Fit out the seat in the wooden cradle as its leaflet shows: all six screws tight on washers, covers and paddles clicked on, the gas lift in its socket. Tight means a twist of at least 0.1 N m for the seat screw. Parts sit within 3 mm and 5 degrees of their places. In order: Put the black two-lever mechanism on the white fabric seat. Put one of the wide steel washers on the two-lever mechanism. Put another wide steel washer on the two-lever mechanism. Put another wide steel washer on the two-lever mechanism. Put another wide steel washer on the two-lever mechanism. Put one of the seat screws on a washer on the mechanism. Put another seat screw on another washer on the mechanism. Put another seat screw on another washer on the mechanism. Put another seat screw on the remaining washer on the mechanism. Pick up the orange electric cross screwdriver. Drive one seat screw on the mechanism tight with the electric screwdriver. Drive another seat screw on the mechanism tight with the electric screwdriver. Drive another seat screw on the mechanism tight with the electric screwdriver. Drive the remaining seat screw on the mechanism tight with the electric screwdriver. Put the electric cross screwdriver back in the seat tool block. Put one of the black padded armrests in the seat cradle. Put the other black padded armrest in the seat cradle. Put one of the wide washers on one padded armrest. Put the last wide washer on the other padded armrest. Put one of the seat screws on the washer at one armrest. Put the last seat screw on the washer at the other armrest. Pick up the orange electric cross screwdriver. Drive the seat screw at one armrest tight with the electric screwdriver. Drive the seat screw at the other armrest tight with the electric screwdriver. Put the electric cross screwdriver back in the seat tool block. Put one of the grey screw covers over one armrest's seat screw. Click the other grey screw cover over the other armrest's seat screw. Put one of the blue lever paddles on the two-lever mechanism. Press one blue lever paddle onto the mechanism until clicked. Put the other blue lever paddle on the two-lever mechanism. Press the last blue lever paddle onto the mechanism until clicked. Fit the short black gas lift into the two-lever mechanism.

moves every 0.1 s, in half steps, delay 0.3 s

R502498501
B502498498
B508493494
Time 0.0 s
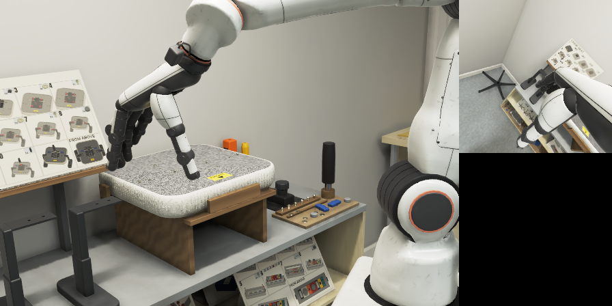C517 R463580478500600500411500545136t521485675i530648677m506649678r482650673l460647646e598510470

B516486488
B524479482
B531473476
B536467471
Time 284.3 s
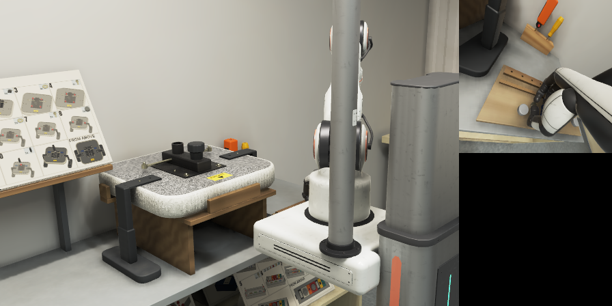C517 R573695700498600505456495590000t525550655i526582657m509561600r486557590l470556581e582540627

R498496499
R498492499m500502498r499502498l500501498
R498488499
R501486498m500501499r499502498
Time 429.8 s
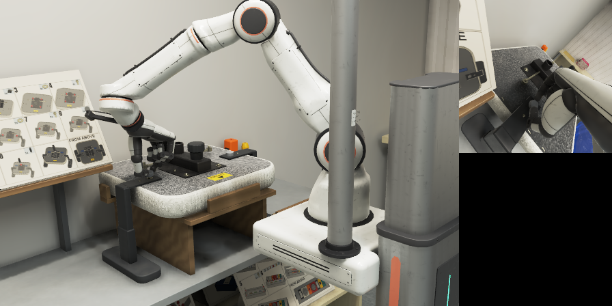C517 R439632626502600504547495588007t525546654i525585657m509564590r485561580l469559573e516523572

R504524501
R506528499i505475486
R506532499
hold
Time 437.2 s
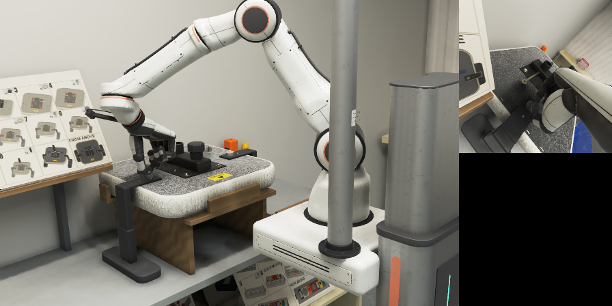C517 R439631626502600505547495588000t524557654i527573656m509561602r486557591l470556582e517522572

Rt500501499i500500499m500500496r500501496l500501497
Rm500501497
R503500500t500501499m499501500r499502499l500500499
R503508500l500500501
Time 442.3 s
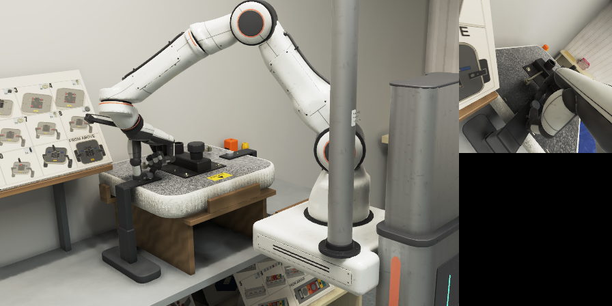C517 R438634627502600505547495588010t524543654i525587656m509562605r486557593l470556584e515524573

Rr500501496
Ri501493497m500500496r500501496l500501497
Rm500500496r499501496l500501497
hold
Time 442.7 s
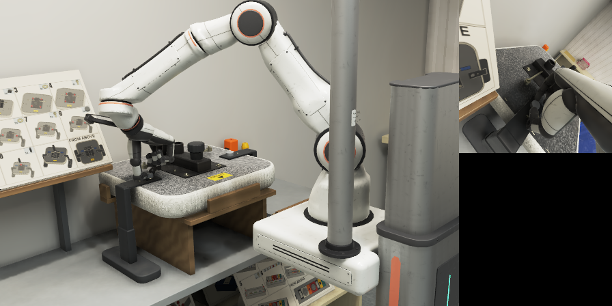C517 R438634627502600505547495588008t524544654i525586656m509561597r486557587l470557578e515524573

R503496500m500501496r499501497l500501497
R503494500
R503494500
Rm500502498r500502498l500501498
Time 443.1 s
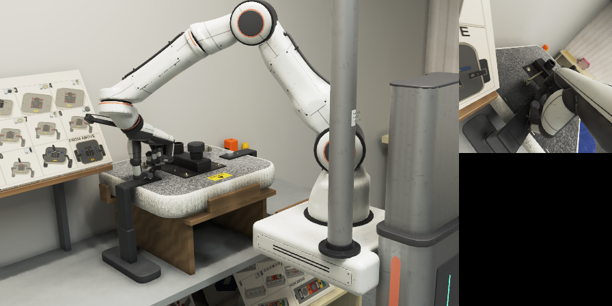C517 R438634627502600505547495588008t524544654i525586656m509561593r486558583l470558575e515524573

hold
hold
R505498496504500505500
R507500493509500509500
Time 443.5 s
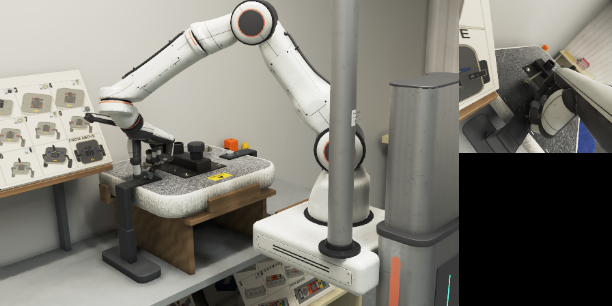C517 R438633627502600505547495588009t524544654i525586656m509564589r486560580l469559572e515524573

R509500494508500506500
hold
hold
hold
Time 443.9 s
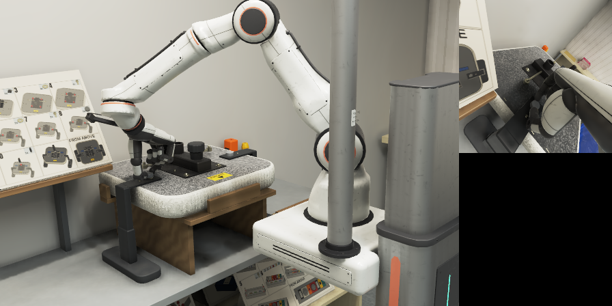C517 R438634626498600509547493588009t525545654i525586656m509564589r486560579l469560572e517522571

R502500501
R502502501
R503504500
hold
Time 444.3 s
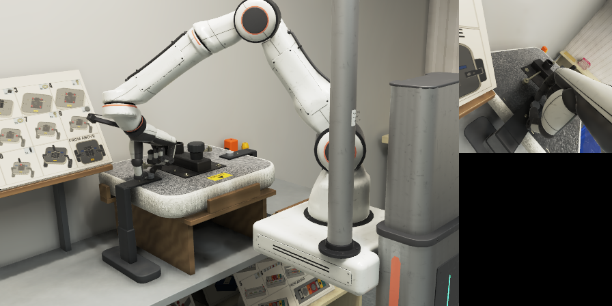C517 R438634626498600509547493588009t525545654i525585656m509564589r486560579l469560572e517522571

hold
R504502501
R504498501
hold
R502500501
R502502501
R502504501
hold
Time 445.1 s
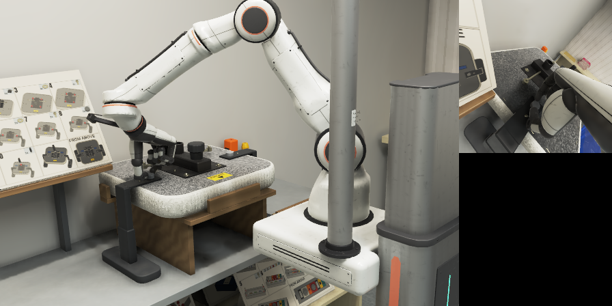C517 R438634626498600509547493588009t525545654i525585656m509564589r486560579l469560572e517522571

hold
Rt501513495i502488495m500499502r500500501l501499502
R504504501t502521491i504481490
R504508501t503524489i505478488r500501501l501500501
R504512501i504477488m500500499r500501499
R503516500l500500499
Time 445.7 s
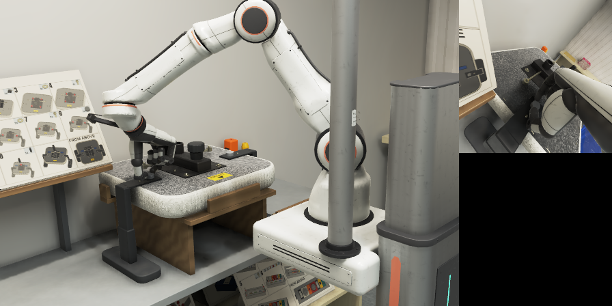C517 R438634626498600509548493588008t524545654i525585656m509564590r486560580l469559573e517523572

R503520500l500500499
R502522501
R500524503
hold
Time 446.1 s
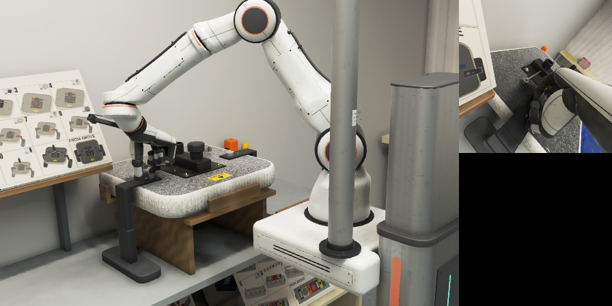C517 R439634626498600509548493588008t524545654i531585656m509563589r486561580l469559573e517523571

hold
R503512502
R503502502
R503500502
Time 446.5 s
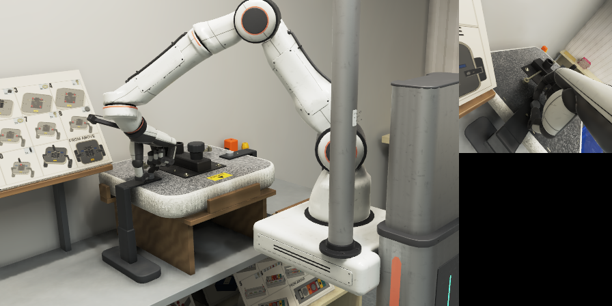C517 R438634626497600510548493588007t521546653i531585656m509563589r486561580l469559572e517523571

hold
hold
R503498500
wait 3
Rt504515494i498485492
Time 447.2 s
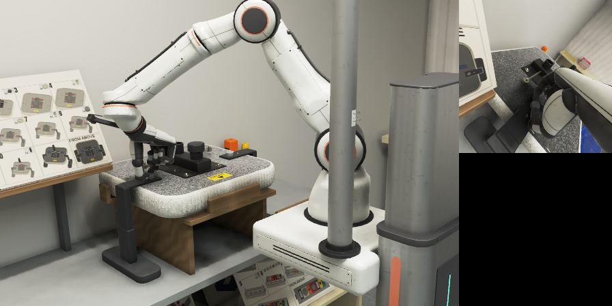C517 R438634626498600509548493588007t521546654i531584657m509563589r486561580l469559572e517523571

R503502502t500503499i499497499
Rt500499500i500501500
Rt501498500i501502500
Rt500498500i501503500
Rt500498500i501503500
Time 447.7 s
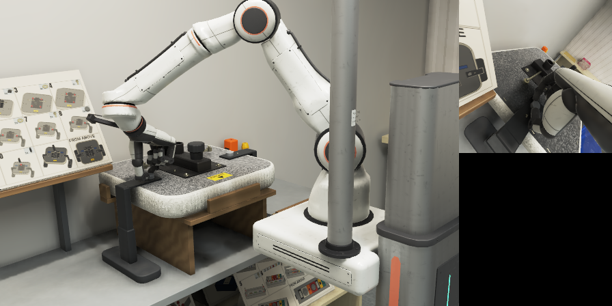C517 R438634626498600509547493588008t521544654i531585657m509563589r486561580l469559572e517523571

Rt501493501i499508500m500499505r500499502l501498503
Rt502493501i497507500m500498509r500499505l500499505
Rt502495501i495505500m500498510r500498505l501496505
Rt503498500m499500509r500498509l501498507
Ri497500500m499501507l500500505
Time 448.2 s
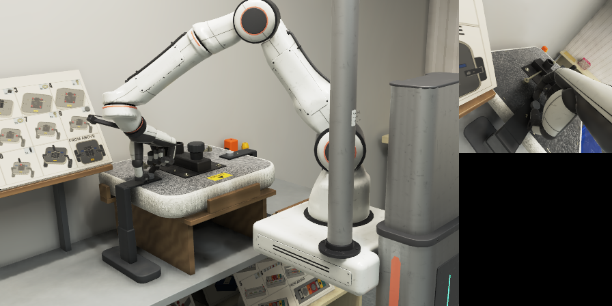C517 R439634626498600509547493588016t521540655i531591657m509563592r486560581l469558574e517523572

Ri498500500r500499507l501501504
Rt500501500l501500502
Rm500500501l501500502
R503494500i499500500l500499502
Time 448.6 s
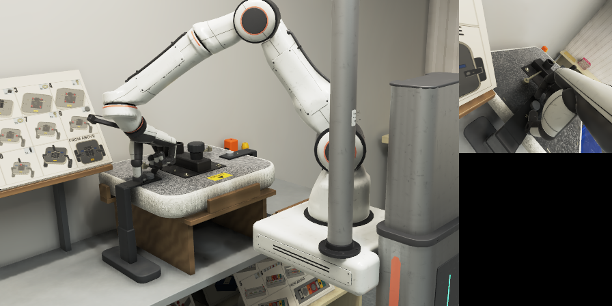C517 R439634626498600509547493588020t524536655i526594657m509562604r486558591l469556581e517523572

R503484500t500501500
R506468502502502501500t500502500
R513450506502506501500
R528438515500512500500
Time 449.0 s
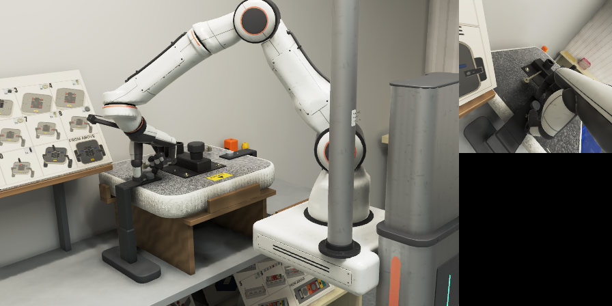C517 R439634626498600509547493588019t524537655i524594657m509562605r486557593l470556584e517522571

R549432528499518502500
R568436539499522502500
R581442545500524500500
R586452549501524498500
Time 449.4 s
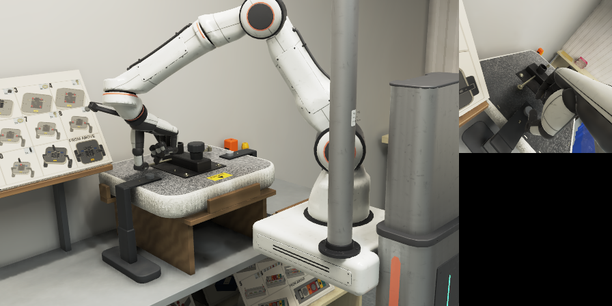C517 R441624628498599510551493585018t524539655i524594657m509562605r486557593l469555584e521520571

R590462549501524498500
R593472552501524498500
R598484552501526498500
R596494551501526498500
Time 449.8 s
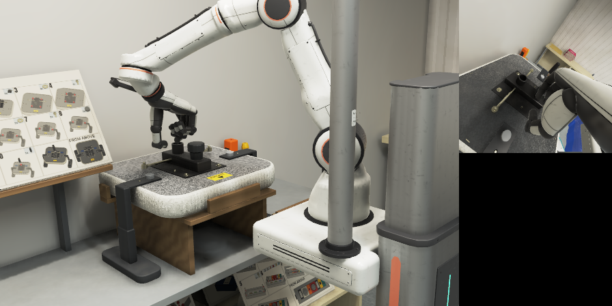C517 R459611639498599510567494574018t524539655i524594657m509562605r486557593l469555584e535514573

R598502552501524498500
R596510551501524498500
R599518551501524498500
R597524550501526498500
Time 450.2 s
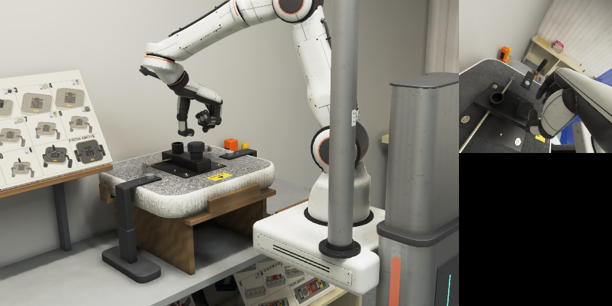C517 R479608651499600510579495561017t524539655i524594657m509562605r486557593l469555584e543512574

R593530549503526500500
R591538548502524497500
R592542546502524497500
R591546545503524500500
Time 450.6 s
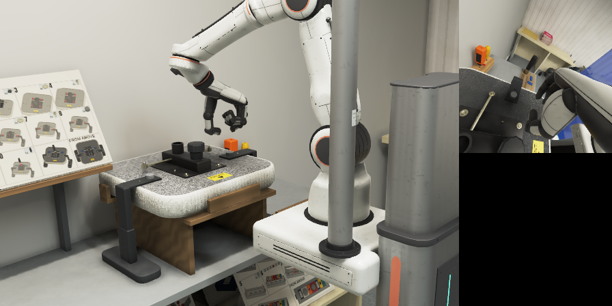C517 R500612662500600510589495545017t524539655i524594657m509562605r486557593l469555584e547511577

R588550545503524500500
R586552544501524498500
R586556544501524498500
R585558543504524498500
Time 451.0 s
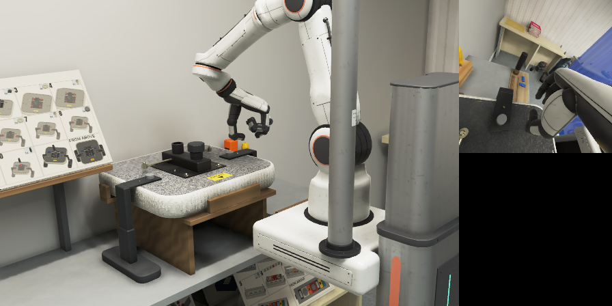C517 R517620671501599510595495531017t524539655i524594657m509562605r486557593l469555584e547512581

R583560542504524498500
R580560542503524500500
R580562542503526500500
R577564540501524498500
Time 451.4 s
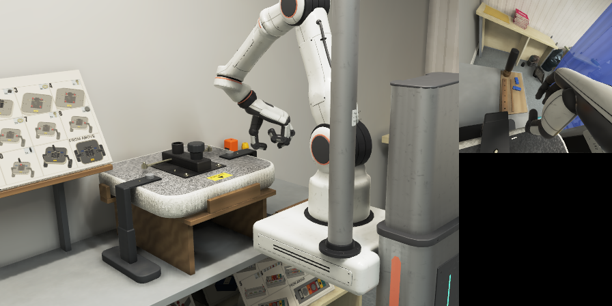C517 R535632681503599510599495514017t524539655i524594657m509562605r486557593l469555584e546515591

R576566542502524497500
R576566542504524498500
R577568540503524500500
R577568540503524500500
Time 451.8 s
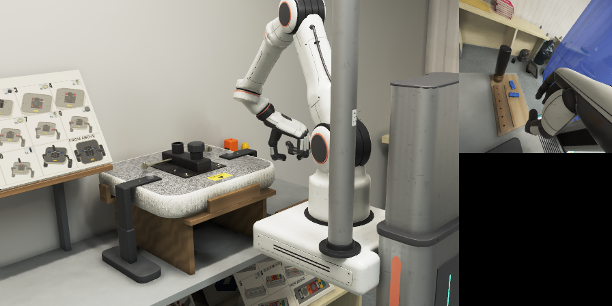C517 R552646691505599510600495495017t524539655i524594657m509562605r486557593l469555584e547522606

R574566541503522500500
R574568541503522500500
R576570542504524498500
R571566538504524498500
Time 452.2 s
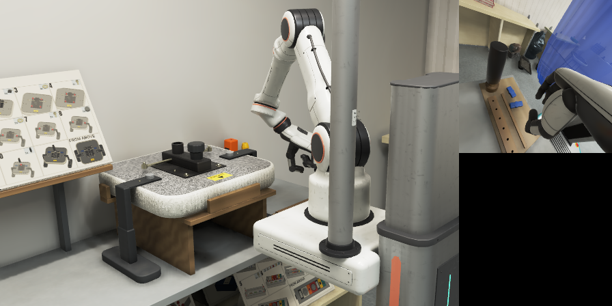C517 R570662702507599509597495475017t524539655i524594657m509562605r486557593l469555584e551535624

R563560535503520500500
R552548527503516500500
R536534518503510500500
R520518510503506500500
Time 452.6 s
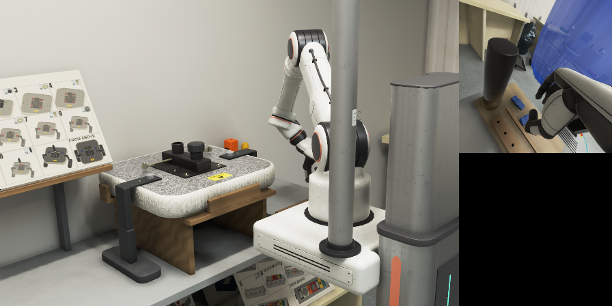C517 R586676711509599508591495458017t524539655i524594657m509562605r486557593l469555584e557551637

R508506503
hold
hold
hold
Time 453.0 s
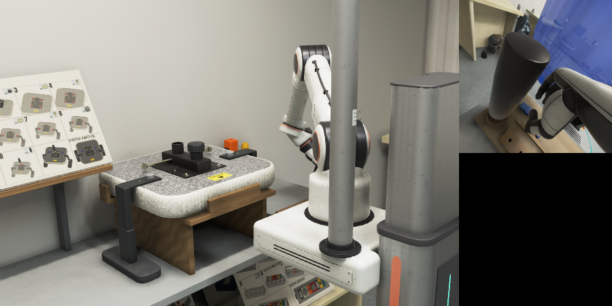C517 R593683715510599508587496451017t524539655i524594657m509562605r486557593l469555584e560557641

hold
hold
R498496496
hold
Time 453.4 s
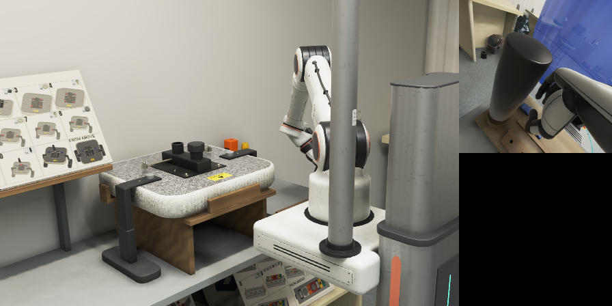C517 R593683715510599509587496452017t524539655i524594657m509562605r486557593l469555584e560557641

hold
hold
R500508497
R500518497
R500532497
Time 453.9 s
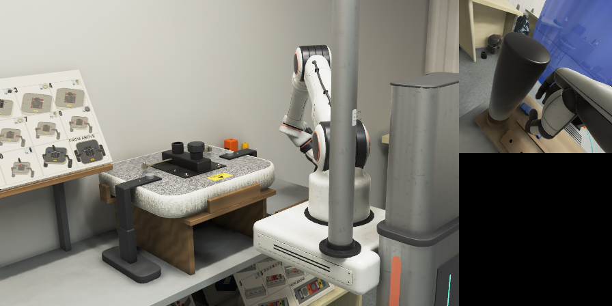C517 R593683715510599509587496452017t524539655i524594657m509562605r486557593l469555584e560557641

R500538500501498498500
R500538497
R500528497
R500520497
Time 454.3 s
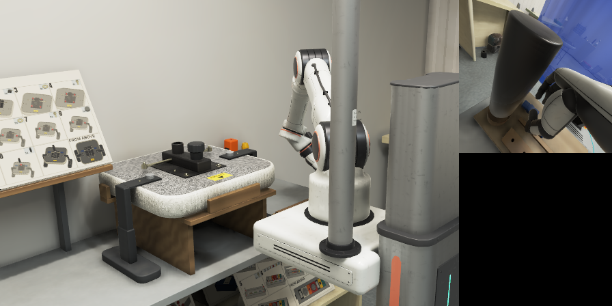C517 R593690715510599509588495452017t524539655i524594657m509562605r486557593l469555584e560561643

R500514497
R500508497
hold
hold
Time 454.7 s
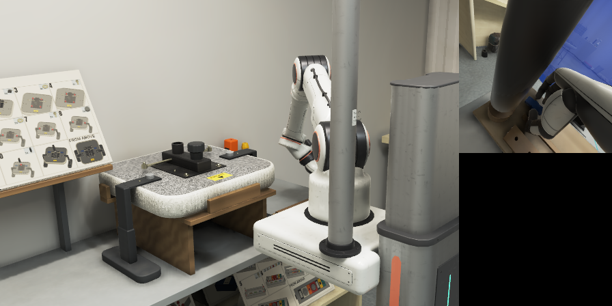C517 R592694715511599509588495452017t524540654i524594657m509562605r486557593l469555584e559564644

Rt500503501i501494500
hold
R502506497498500499500i501494500
Rt500502501i500494500
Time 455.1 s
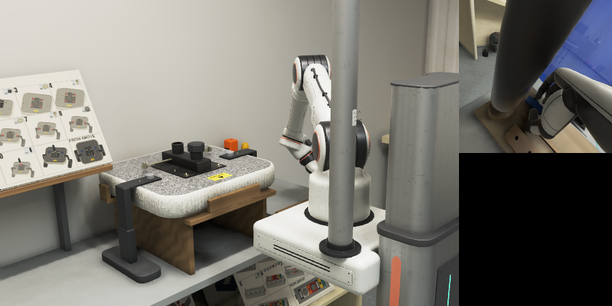C517 R592694715510599510588496452016t524540654i524593657m509562605r486557593l469555584e560564644

Rt500502501i500494500
Rt500502501i500499500
Rt500499500i500497498
Rt501502499i501495497m500500497r500500497l501501497
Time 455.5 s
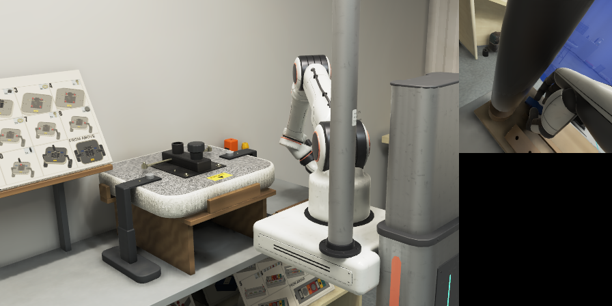C517 R592695716510599510588496452009t524544654i525586658m509562605r486557593l469555584e560564644

R501504496t501505498i502492496m500500495r500500496l501501496
Rt501506498i501493497r500500496
Rt501507499i501493498m500500495r500500496l501501496
Rt500503500i500496499m500500496r500500496
Ri500497499m500500496r499501496l500501497
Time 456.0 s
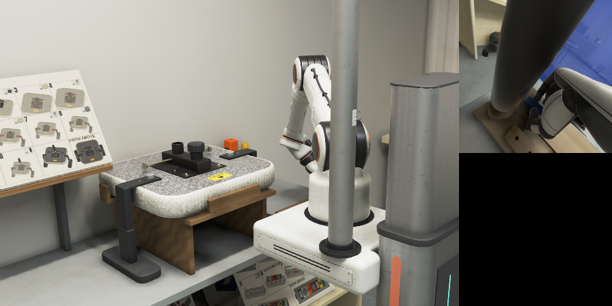C517 R592695715510599510588496452008t524544653i526584656m509562601r486557590l470556581e560564644

hold
hold
R501500496
R501498491
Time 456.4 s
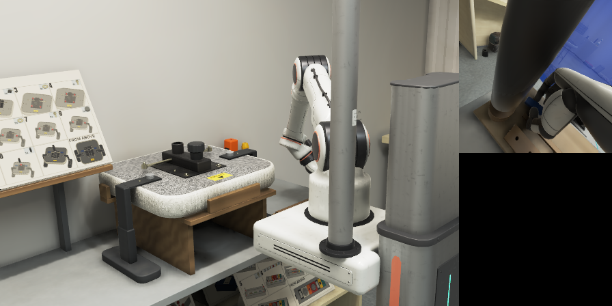C517 R592695715510599510588496452008t524544654i525585657m509562596r486558585l470558577e560564644

R504498483
R507498476
R507500476m500500501r500501501l501500501
R507500480t500504499r500501500
R504500488t500503499m500501499r500501499l500500499
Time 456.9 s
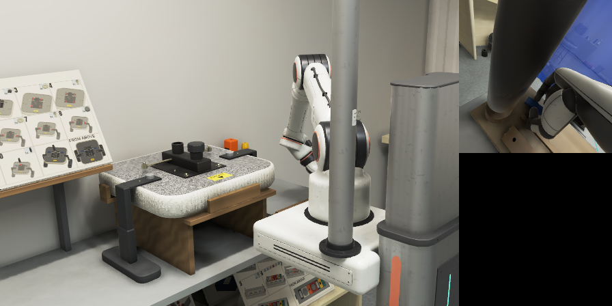C517 R593695713510599509588495452008t524544654i525585657m509562596r486558585l469558577e560562643

Rt500504499m500501497r500501497l500500498
hold
Rm500500499r500501499
Rt500503499
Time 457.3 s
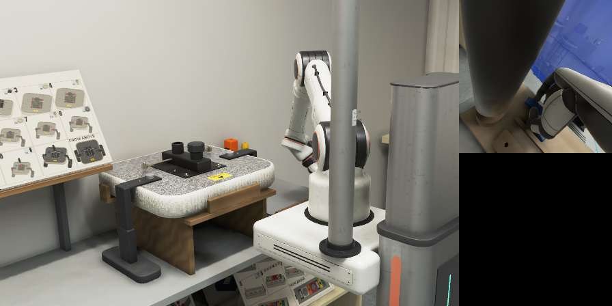C517 R594695711510599509588496452008t525544654i525585657m509562595r486559585l469558577e560561643

Rt500501500i500499500
Rt500499500i500501500r500499500
Rt500499500
Rt500498500i500502500
Rt500497500i500503500
Rt499494501i499508500m500500502r500500502l500500502
Rm500499507r500499506l500499502
Rt500498500m500500508r500499506l500499502
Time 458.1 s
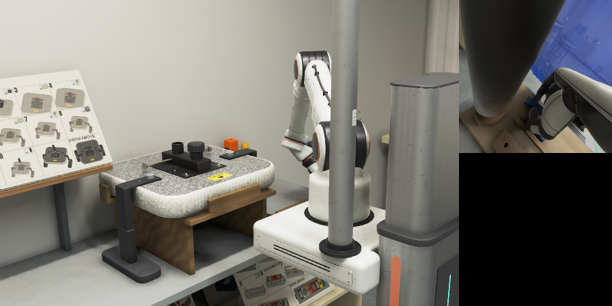C517 R594695710510599509588495452011t525542654i525587657m509563593r486558583l469558576e560561643

Rt500502500m500500508r500499506l500500502
Rm500500505l501500502
Rr500500503l501500502
Rm500500502r500500502l500500502
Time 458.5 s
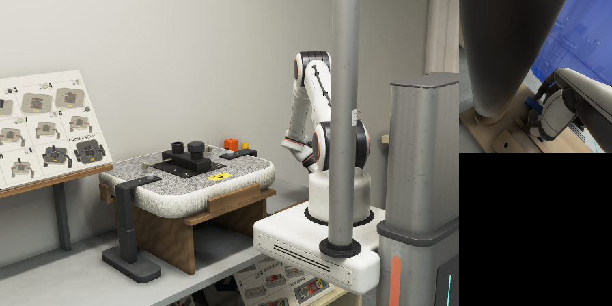C517 R594695710510599509588495452019t524537654i524594657m509562602r486557590l469557578e560561643

Rl500500502
Rl500500502
Rl500500502
R501500498
R501502498r500500501l501499502
hold
R500500497
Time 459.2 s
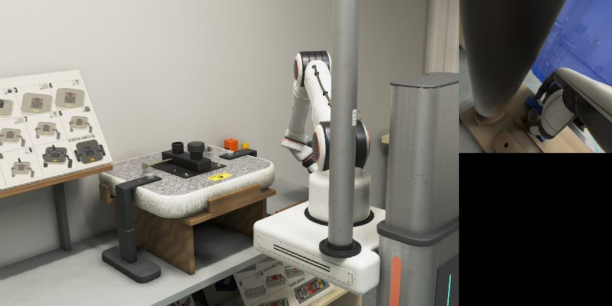C517 R594695711510599509588495452017t524539655i524594657m509562605r486557593l469557583e560561643

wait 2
Rt501505500i501494500
hold
Rt500504500i500494500
Rt500502500i500494500
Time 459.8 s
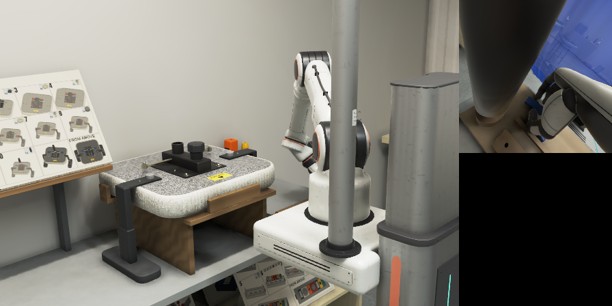C517 R594695711510599509588496452016t524540655i524593657m509562605r486557594l470556584e560561643

Rt500498500
Rt500499499i500498498r500500499
Rt500503498i501497497m500500496r500501496l500500498
Rt501507497i501495496m500499495r500500496l501500496
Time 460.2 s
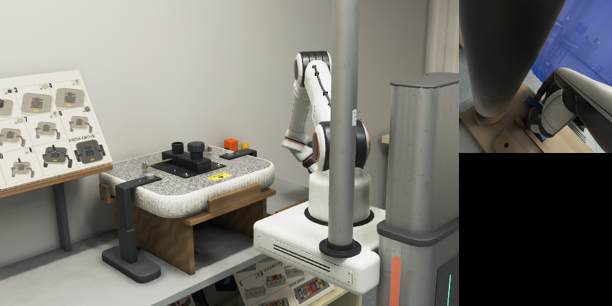C517 R594695710510599509588496452010t524543655i525587658m509562605r486557594l470556584e560561643

Ri501495498r500500496l501501496
Rt501507498i501493498m500500495r499500496l501501496
Rm500500495r499500496l501501497
Rr500501496l500501497
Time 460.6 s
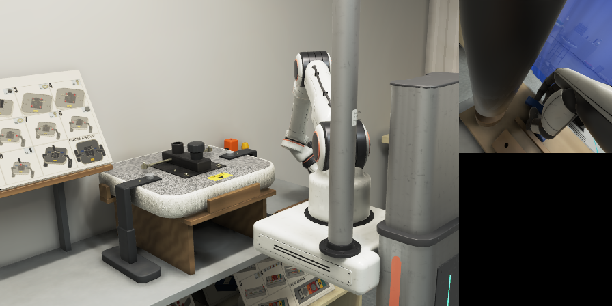C517 R594695711510599509588495452009t524544654i525586655m509561601r486557590l470556581e560561643

Rt501507498m500500496r500501496l500501497
R500492497m500500496r500501496l500501497
R500482497
R497470498500496500500m500501496r500501497l500501497
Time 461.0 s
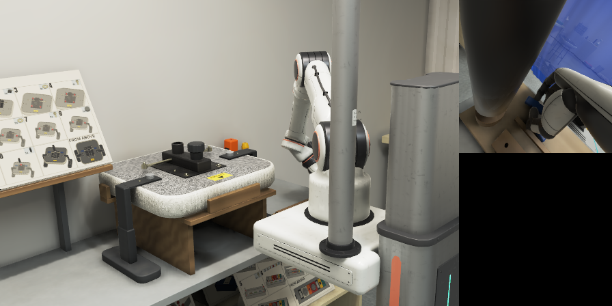C517 R594695711510599509588495452008t525544654i525585656m509561596r486558586l470557577e560561643

R491462496500490500500
R479456492500482500500m500502498r499502498l500501498
R462446488500474500500
R452438485500468500500
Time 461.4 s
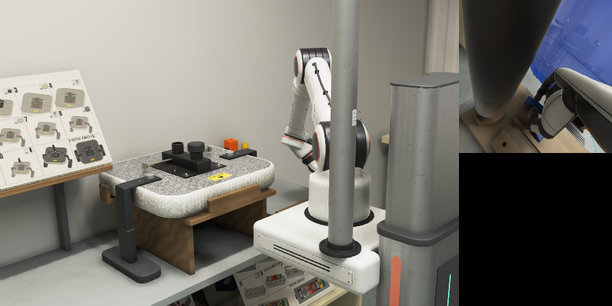C517 R593690710510599509589495456008t525544654i525585656m509562590r486559581l469559573e560556641

R446434483500464500500m500501499r500502499
R442436481500464500500
R441436480500464500500
R442438481498464499500
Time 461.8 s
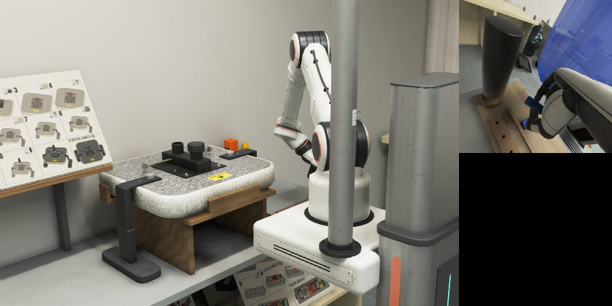C517 R585679708508599511596496474009t525544654i525585656m509564590r486560580l469559572e557546634

R442438481498462499500
R441440480500462500500
R439442479500464503500
R438442480499464502500
